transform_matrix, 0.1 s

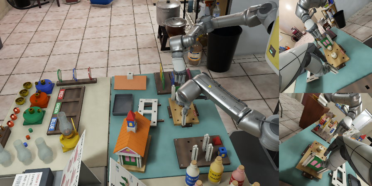R 581 -88 137, 1 12 -99, 5 99 12, 10, tips 16 32 134, 16 70 135, 7 47 75, -11 43 69. L 610 140 153, -1 0 -100, 0 100 0, 4, tips 16 -37 134, 18 -65 135, 7 -48 68, -11 -46 60. Base. Camera 843 1014 1008, -2 -77 -64, -100 6 -5
right matrix: -0.999 0.048 0.012 0.581 0.049 0.992 0.118 -0.088 -0.007 0.119 -0.993 0.137; gripper: 0.010; thumb: 0.016 0.032 0.134; index: 0.016 0.070 0.135; middle: 0.007 0.047 0.075; ring: -0.011 0.043 0.069
left matrix: -1.000 -0.005 -0.011 0.610 -0.005 1.000 -0.004 0.140 0.011 -0.004 -1.000 0.153; gripper: 0.004; thumb: 0.016 -0.037 0.134; index: 0.018 -0.065 0.135; middle: 0.007 -0.048 0.068; ring: -0.011 -0.046 0.060
base: 0.000 0.000 0.000

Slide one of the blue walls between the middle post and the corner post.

right matrix: -0.988 0.152 0.024 0.579 0.154 0.981 0.116 -0.097 -0.005 0.118 -0.993 0.143; gripper: 0.007; thumb: 0.017 0.036 0.134; index: 0.016 0.071 0.135; middle: 0.006 0.047 0.080; ring: -0.011 0.043 0.072
left matrix: -1.000 -0.009 -0.008 0.615 -0.009 1.000 -0.007 0.086 0.008 -0.007 -1.000 0.154; gripper: 0.000; thumb: 0.018 -0.055 0.128; index: 0.020 -0.046 0.128
